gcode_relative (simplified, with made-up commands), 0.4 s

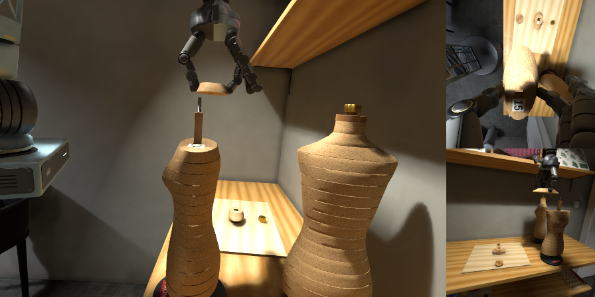R 540 -178 500, 2 0 -100, 93 -37 2, 61, tips 0 -44 175, 30 95 176, 0 41 178, -30 103 173. Camera 329 -734 449, 40 90 -17, 92 -40 7

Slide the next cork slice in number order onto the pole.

G91 G1 X-43.4 Y-66.7 Z0.5 A-0.1 B0.1 C0.4 S46.9
